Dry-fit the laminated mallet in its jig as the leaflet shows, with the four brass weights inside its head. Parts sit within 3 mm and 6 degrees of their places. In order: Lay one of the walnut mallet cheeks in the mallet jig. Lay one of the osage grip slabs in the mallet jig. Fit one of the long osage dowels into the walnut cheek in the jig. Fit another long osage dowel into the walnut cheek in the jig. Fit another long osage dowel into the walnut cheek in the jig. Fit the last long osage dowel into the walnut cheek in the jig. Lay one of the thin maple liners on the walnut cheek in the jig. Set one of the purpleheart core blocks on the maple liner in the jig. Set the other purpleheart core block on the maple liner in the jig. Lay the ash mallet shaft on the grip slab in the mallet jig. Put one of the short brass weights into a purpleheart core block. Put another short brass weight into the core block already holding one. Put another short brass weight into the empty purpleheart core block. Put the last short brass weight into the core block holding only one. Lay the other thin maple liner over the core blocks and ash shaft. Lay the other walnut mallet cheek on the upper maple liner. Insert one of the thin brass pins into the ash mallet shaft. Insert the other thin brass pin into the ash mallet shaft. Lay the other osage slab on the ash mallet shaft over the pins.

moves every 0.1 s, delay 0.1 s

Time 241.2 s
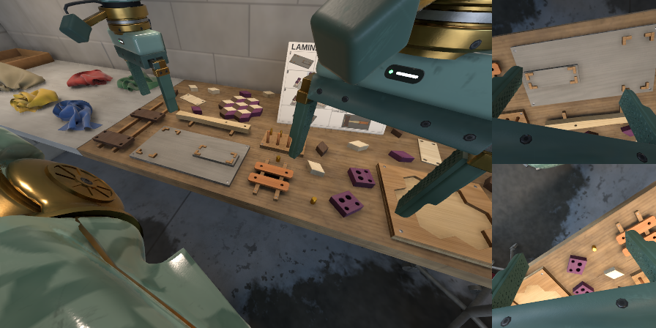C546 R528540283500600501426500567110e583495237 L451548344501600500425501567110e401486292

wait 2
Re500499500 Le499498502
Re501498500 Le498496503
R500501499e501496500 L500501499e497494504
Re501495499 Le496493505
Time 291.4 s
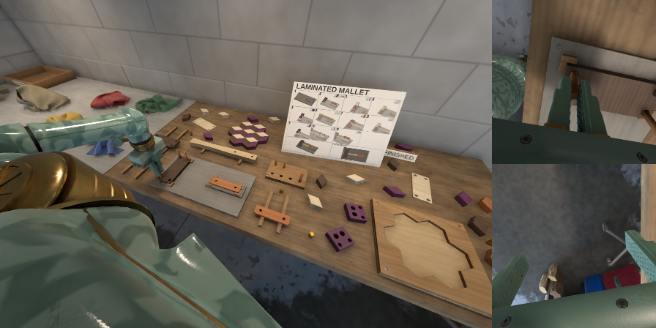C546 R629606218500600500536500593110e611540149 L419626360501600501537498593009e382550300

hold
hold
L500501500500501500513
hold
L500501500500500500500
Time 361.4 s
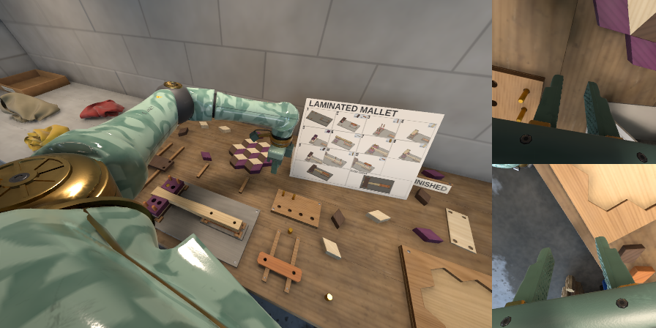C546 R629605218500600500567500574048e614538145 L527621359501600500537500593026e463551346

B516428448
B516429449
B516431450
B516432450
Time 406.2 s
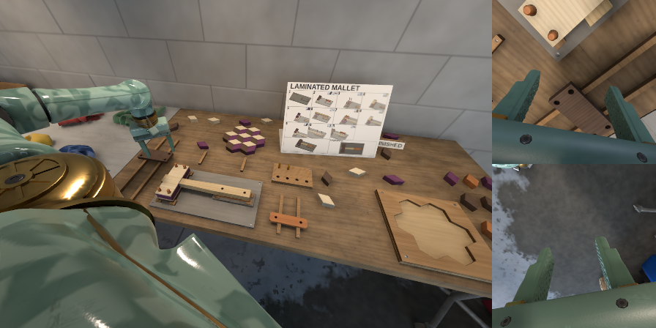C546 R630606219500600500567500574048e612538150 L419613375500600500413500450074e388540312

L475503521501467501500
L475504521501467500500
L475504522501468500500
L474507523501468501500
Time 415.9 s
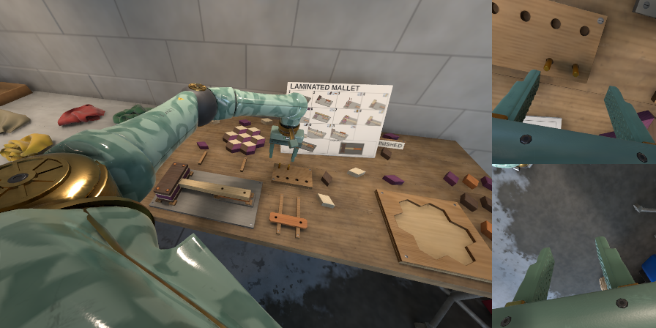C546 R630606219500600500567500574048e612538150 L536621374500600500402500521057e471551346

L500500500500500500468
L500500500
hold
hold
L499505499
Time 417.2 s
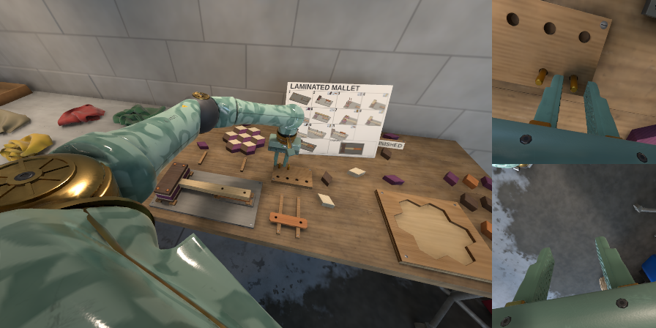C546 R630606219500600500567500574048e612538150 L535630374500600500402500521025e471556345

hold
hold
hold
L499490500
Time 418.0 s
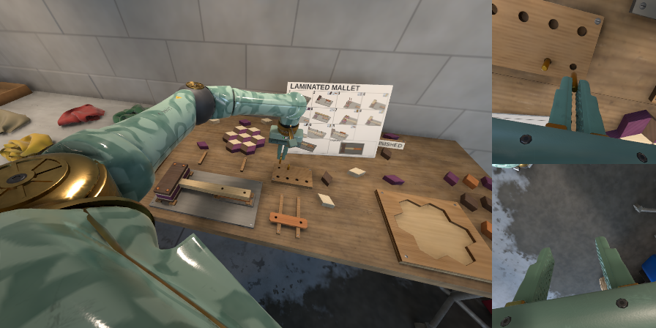C546 R630606219500600500567500574048e612538150 L535616374500600500402500521007e469548347

L478477486
L464484479
L453490472
L447494468499500500500
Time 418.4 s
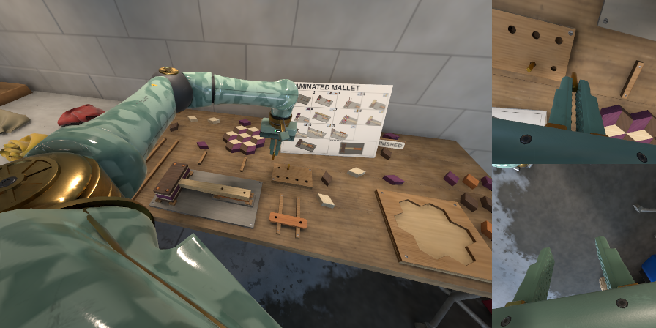C546 R630606219500600500567500574048e612538150 L521609366500600501402500522007e451543348

L445496466
L445496466
L445496466
L446499467
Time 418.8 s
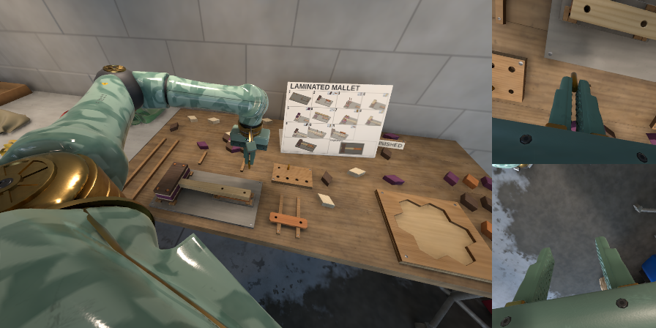C546 R630606219500600500567500574048e612538150 L500607353501600501402501522007e432542345

L449503469
L461511476
L478519486
L491519494
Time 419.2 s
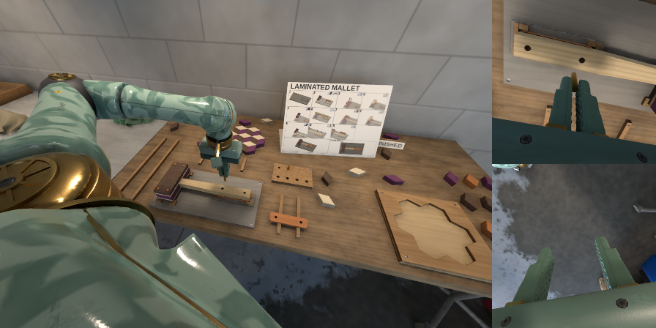C546 R630606219500600500567500574048e612538150 L481612342500600500402500521007e410543335

hold
hold
L500499500
hold
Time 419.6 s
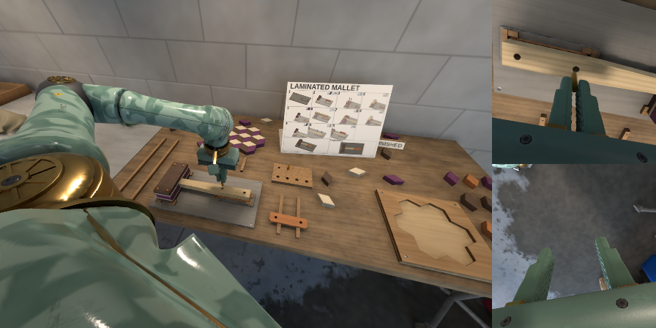C546 R630606219500600500567500574048e612538150 L480614341500600500402500522007e410543335

hold
hold
L501500500
hold
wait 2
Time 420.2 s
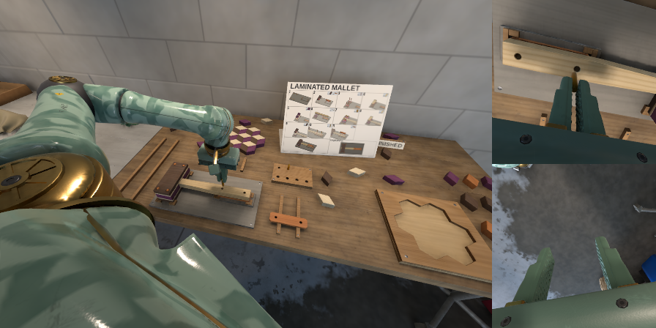C546 R630606219500600500567500574048e612538150 L481614341500600500402500522007e410543335

L497505499
L496511498501499500500
L497512498
L499509499
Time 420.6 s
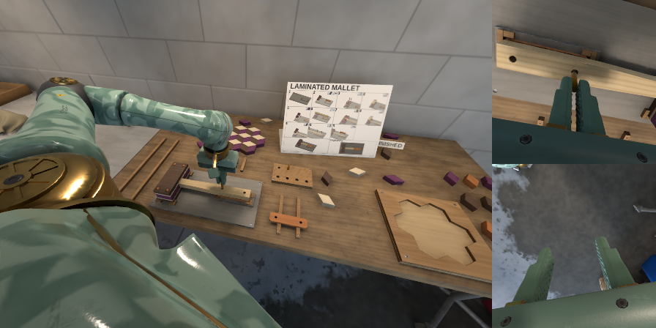C546 R630606219500600500567500574048e612538150 L480618341500600501402500521007e410544335

L499505500
hold
hold
hold
hold
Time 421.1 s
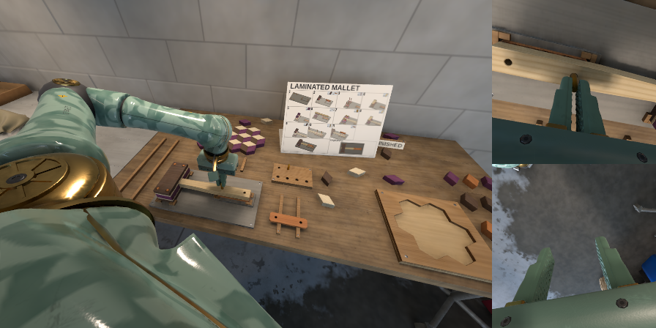C546 R630606219500600500567500574048e612538150 L480619341500600501402500521007e410544335

L500506498
L501512497
L501514498
L500513500
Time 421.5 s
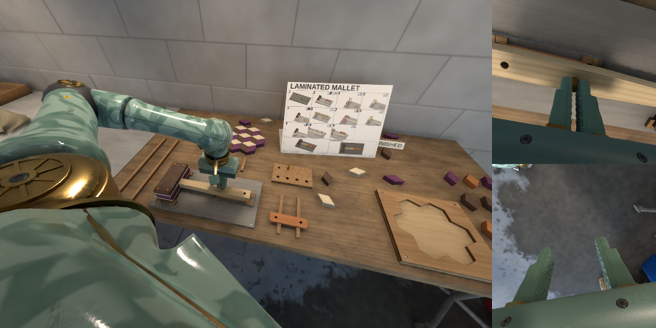C546 R630606219500600500567500574048e612538150 L480624340500600501402500521007e411546335

L499507500
hold
hold
hold
L500501500500501500513
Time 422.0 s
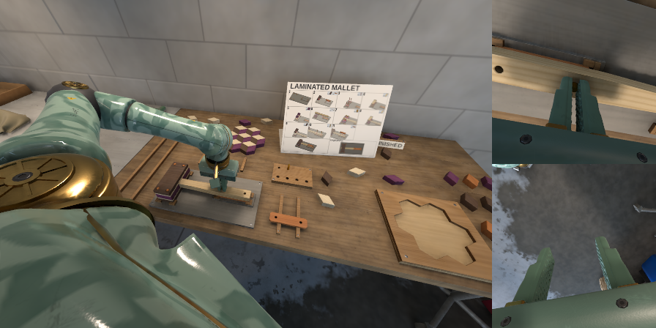C546 R630606219500600500567500574048e612538150 L480625340500600501402500521007e411546335

hold
L500501499500500500500
hold
L501491500
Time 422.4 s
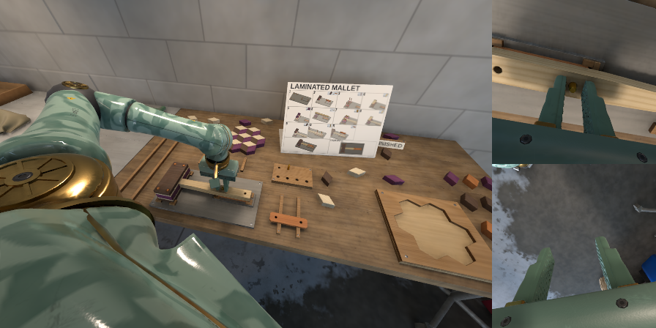C546 R630606219500600500567500574048e612538150 L480625340500600501402500521019e411546335

L502475500
L515469507
L535476518e532492519
L551487526
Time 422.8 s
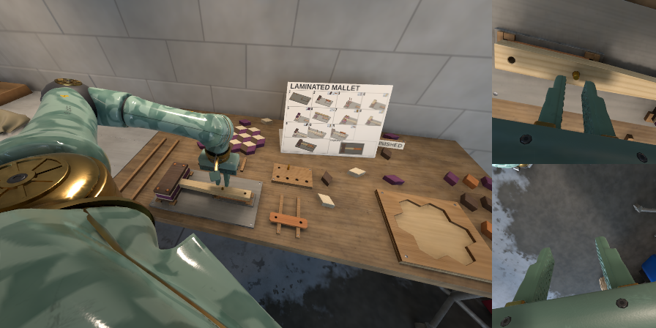C546 R630606219500600500567500574048e612538150 L485616342500600501402500521020e417543339

L557496529
L558501528
L558502528
L558502528
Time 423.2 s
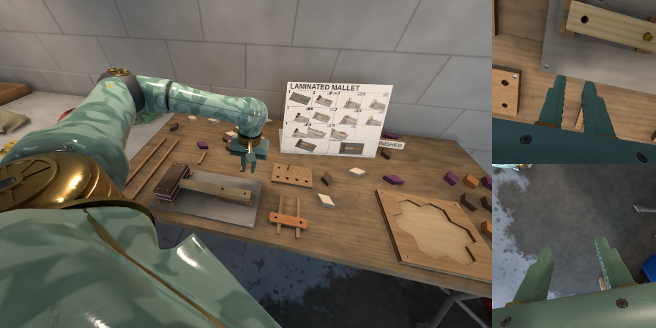C546 R630606219500600500567500574048e612538150 L509614354499600500402499521020e442544347

L558502528500501499500
L557504528
L554506527
L542511521
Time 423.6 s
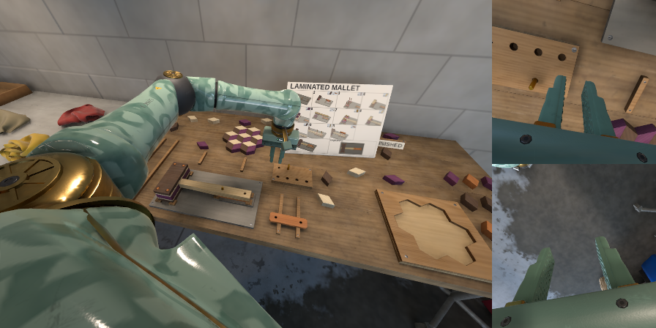C546 R630606219500600500567500574048e612538150 L534615367500600499402500522020e469547347

L526517513
L512517506
hold
L500502501500500500500
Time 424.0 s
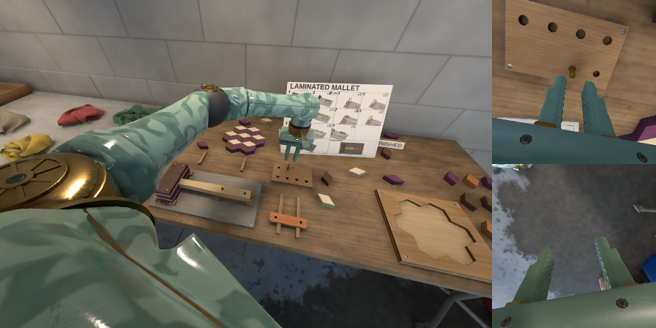C546 R629606219500600500567500574048e612538150 L544621371500600500402500522020e479551344

hold
hold
hold
hold
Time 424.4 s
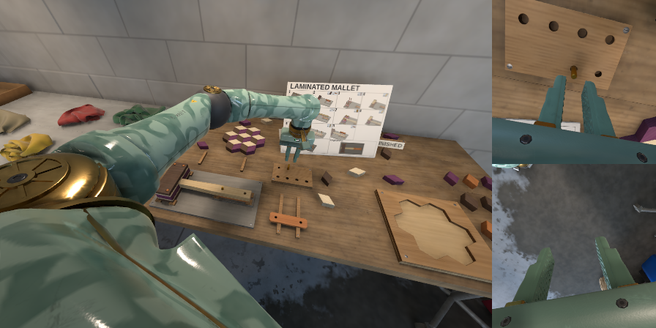C546 R630606219500600500567500574048e612538150 L544621372500600500402500522020e479551343

hold
L499500499
hold
L499499500
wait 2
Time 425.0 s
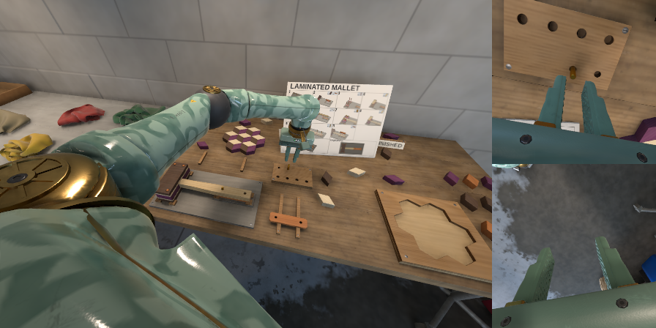C546 R630606219500600500567500574048e612538150 L544621372500600500402500522020e479551344

L500509500500500499505
L501519501
L500521501
L500516500
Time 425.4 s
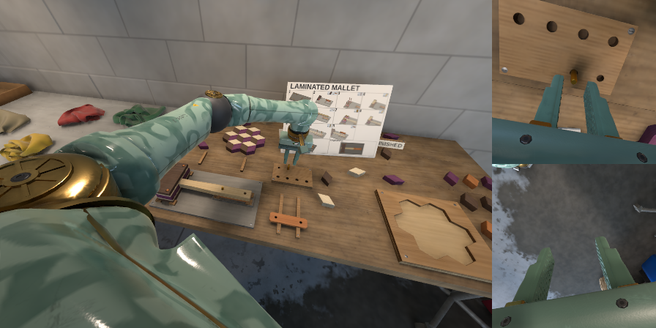C546 R630606219500600500567500574048e612538150 L544627372501600500402501522025e480555342

L500509499501500500500
hold
hold
hold
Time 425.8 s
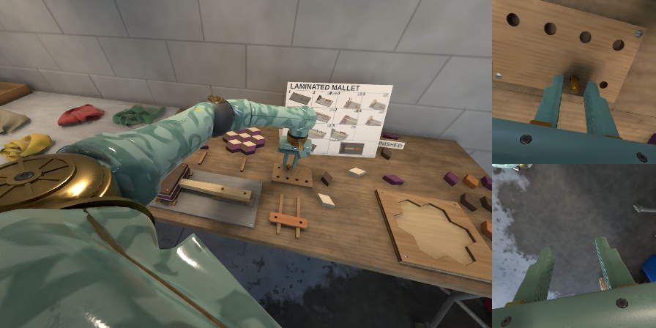C546 R630606219500600500567500574048e612538150 L544630372501600500402500522025e480556342

L499499500500500500475
hold
hold
hold
L500497500
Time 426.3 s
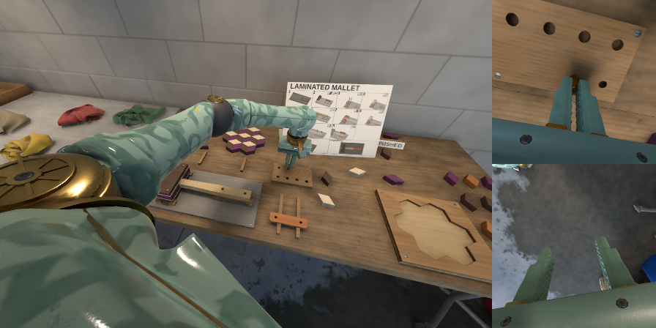C546 R630606219500600500567500574048e612538150 L544630372501600500402500522007e480556342

L500483500
L500469500
L499464499e496478506
L497466498
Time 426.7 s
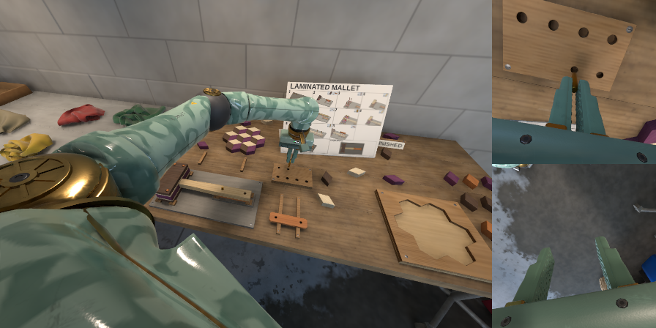C546 R630606219500600500567500574048e612538150 L544619372501600501402500522007e478550344

L489473491
L479480483
L467487474
L458491467
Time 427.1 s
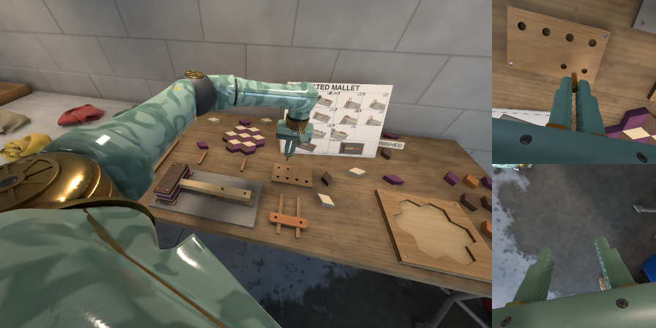C546 R629606219500600500567500574048e612538150 L535610365501600501402500522007e465543347

L454494462
L453496461
L453497461
L453498462
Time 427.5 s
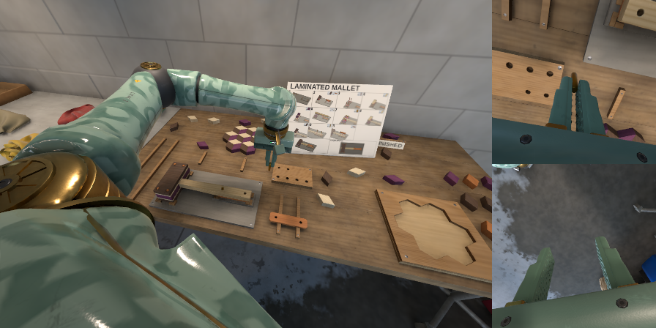C546 R630606219500600500567500574048e612538150 L516608349501600501402501522007e444541348

L456502464
L462508468
L475515479
L489520491499500500500
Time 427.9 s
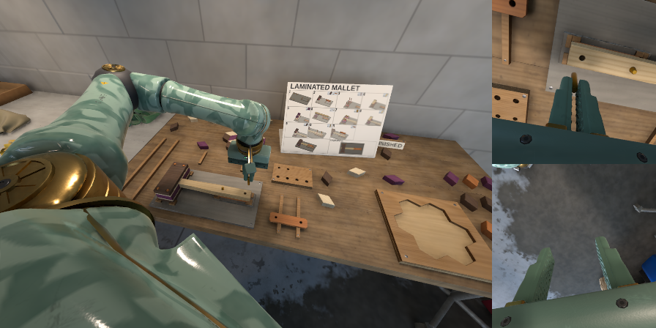C546 R630606219500600500567500574048e612538150 L500611336501600501402500522007e430542344

L497514498
hold
hold
hold
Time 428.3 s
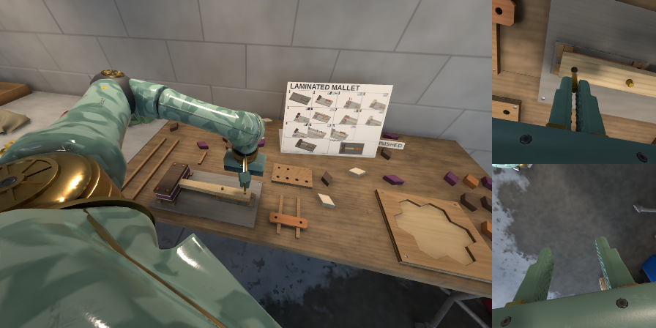C546 R630606219500600500567500574048e612538150 L499615336501600500402501522007e429544344

L500505499
L500510499501500500500
L499511499
L499508499
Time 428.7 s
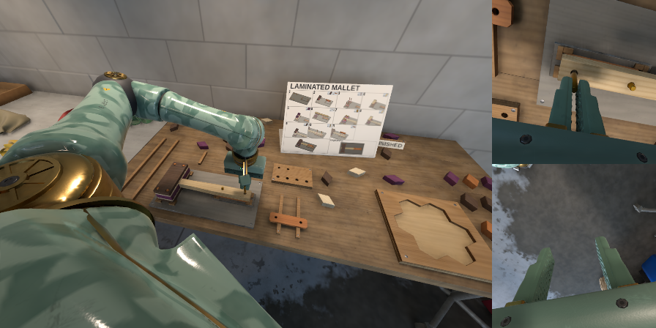C546 R630606219500600500567500574048e612538150 L499618336501600501402500522007e429545344

L500504499
L500501500
hold
hold
L499506500
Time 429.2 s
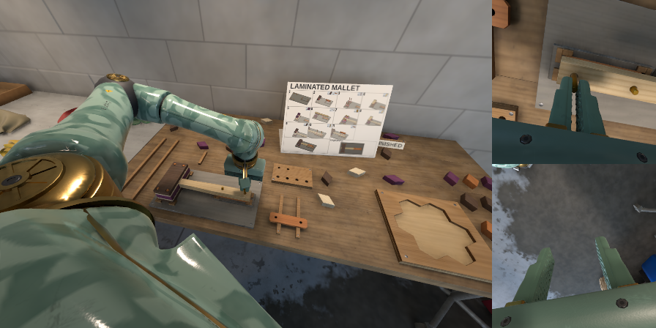C546 R630606219500600500567500574048e612538150 L499619336501600501402501522007e429545344

L499513500
L500515500
L500512500
L500507499
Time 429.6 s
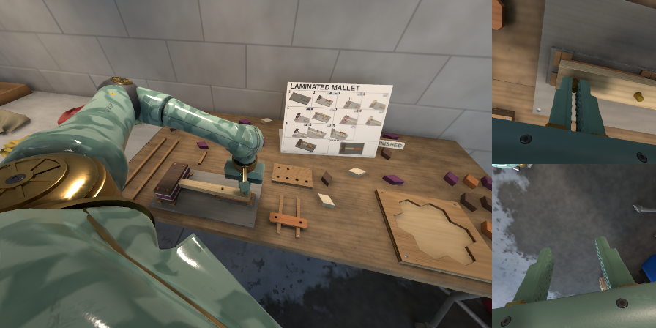C546 R630606219500600500567500574048e612538150 L499624336501600501402501522007e430548344

hold
hold
L499501500
L499501500500500500513
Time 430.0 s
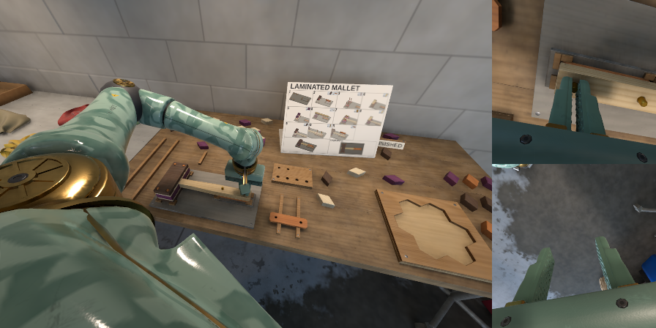C546 R630606219500600500567500574048e612538150 L499625336501600501402501522007e431548344

hold
hold
hold
L500499500
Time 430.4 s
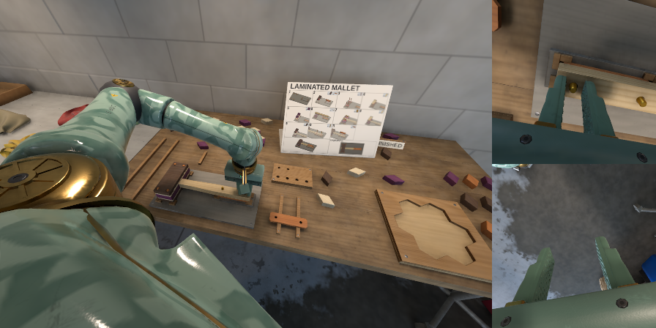C546 R630606219500600500567500574048e612538150 L499625336501600501402501522019e430548344

L500485500
L503471499501502500500
L512472493500513500500
L522481486499525500500
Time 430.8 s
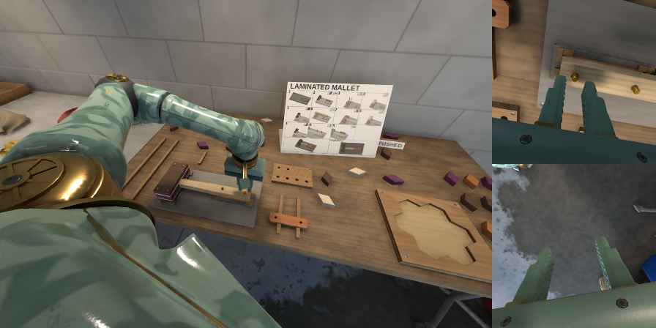C546 R630606219500600500567500574048e612538150 L501617334501600501405501530020e431545345

L526490484500531500500e528494508
L526497483500533500500e530497507
L525499484500533500500e529502505
L523500485499533501500e529506503
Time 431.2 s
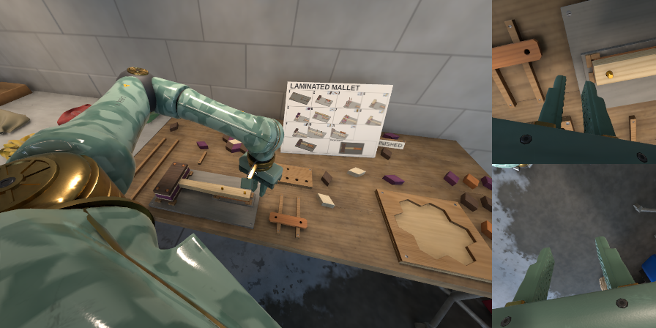C546 R630606219500600500567500574048e612538150 L512614327501600501430500571020e444544348

L523501485499532501500e529506502
L523502485500532500500
L523502485500533500500
L524503485500533500500
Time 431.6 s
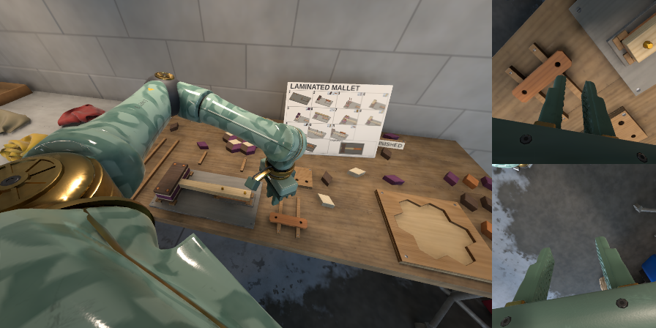C546 R630606219500600500567500574048e612538150 L522615321500600500472500596020e456547348

L525505484500532500500
L525508483500531500500
L519513487500524500500
L512516492500516499500
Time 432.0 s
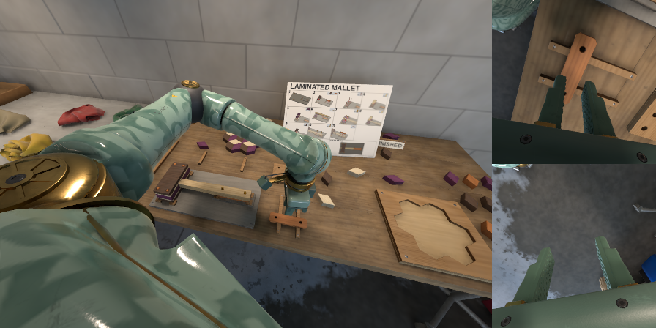C546 R629606219500600500567500574048e612538150 L532619315499600500516500599020e469551346

L505510497500508499500
L500503499
hold
hold
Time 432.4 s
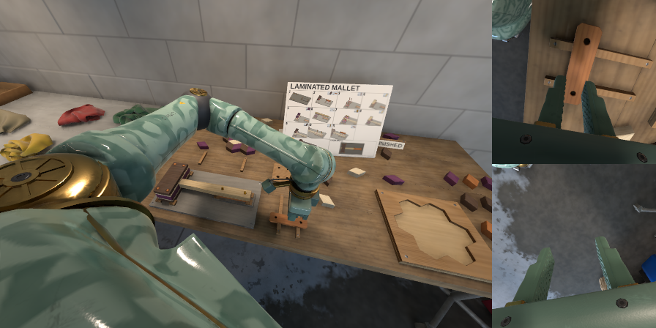C546 R630606219500600500567500574048e612538150 L534622314500600500523500597020e470554346

L500506501500500500534
L500513503
L500516503
L500516503
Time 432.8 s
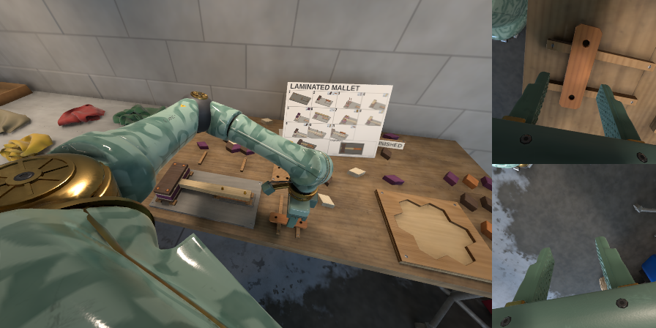C546 R630606219500600500567500574048e612538150 L534625314500600500523500597054e470555345

L500516502500499500500
L500515502
L499515501
L499514501
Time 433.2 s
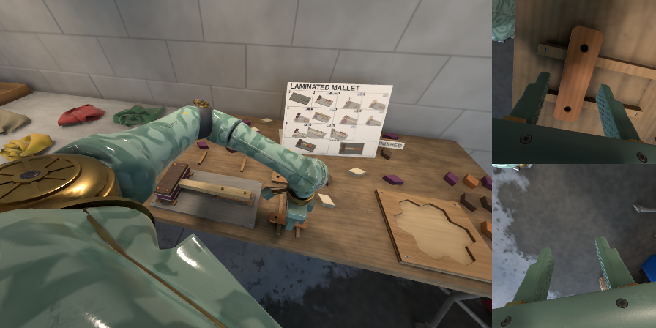C546 R630606219500600500567500574048e612538150 L534633316500600500522500598054e470561344

L499508500
L500502500
hold
hold
L500499500500500500460
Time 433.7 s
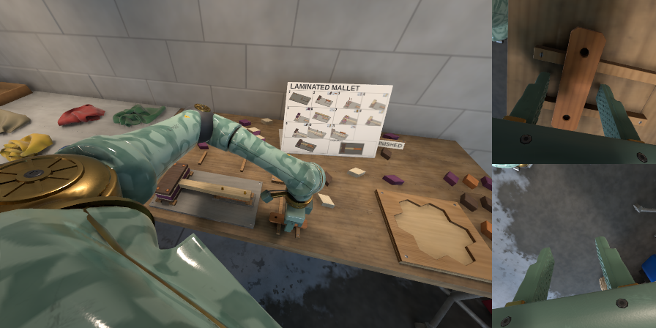C546 R630606219500600500567500574048e612538150 L534635316500600500522500598054e470562344

L500499500500500500460
L499500500500500500466
L499500500
L499497500
L500484500
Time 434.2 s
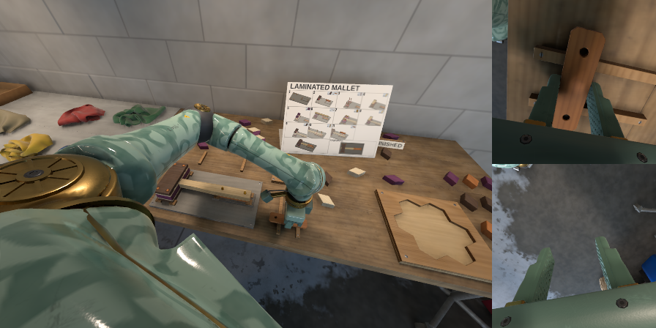C546 R630606219500600500567500574048e612538150 L534635316500600500522500598031e470562344

L498470501
L487465506
L474467512
L464473517499500500500
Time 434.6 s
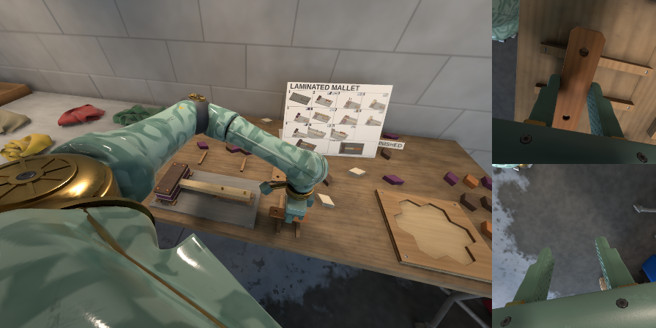C546 R629606219500600500567500574048e612538150 L530623318500600500522500598031e463553347

L459479520
L457485521
L456490522
L455493522
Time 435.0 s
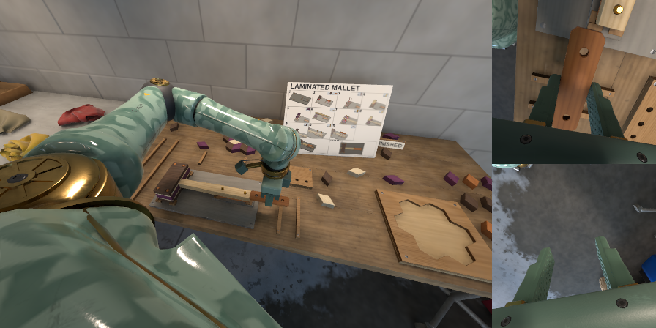C546 R630606219500600500567500574048e612538150 L515615325501600500522500598031e447549348

L454495522
L456500521
L460506519
L474514513
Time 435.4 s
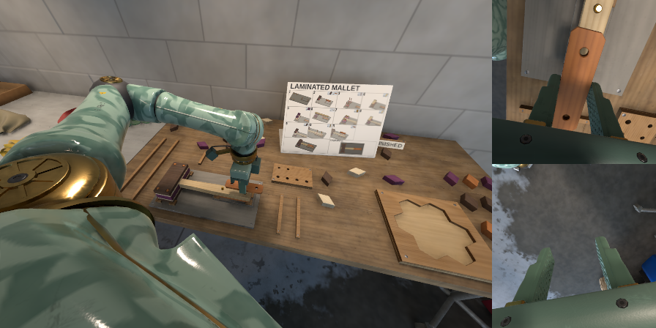C546 R630606219500600500567500574048e612538150 L494614335501600499522500598031e421546341

L488518506
L497513501
hold
hold
